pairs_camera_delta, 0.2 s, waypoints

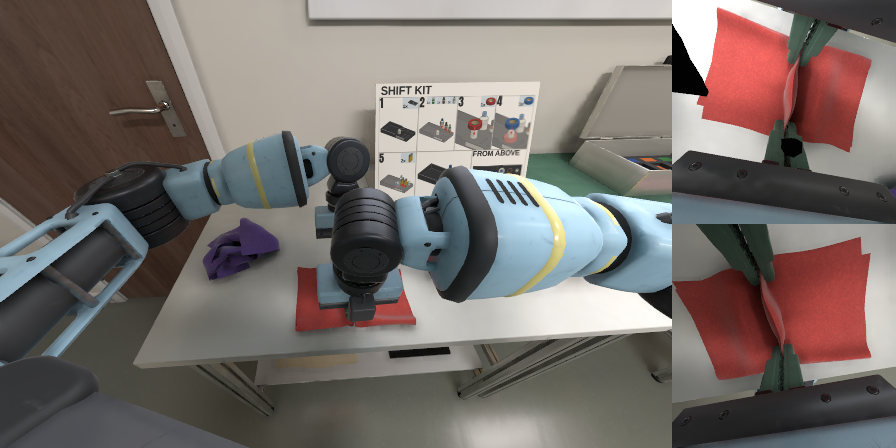R 30 150 386, 0 68 73, 100 -6 6, 3. L 20 82 456, 2 92 40, -100 6 -7, 4. Base. Head 14 43. Camera 387, 0 -73 -68

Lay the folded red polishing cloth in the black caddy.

R: position x=+1 y=+3 z=+3 rotation rx=-0.1 ry=-0.2 rz=+0.1 grip=-3 | L: position x=+0 y=+2 z=+2 rotation rx=+0.0 ry=+0.0 rz=+0.1 grip=+2 | base forward=+0 left=+0 turn_left=+0.0
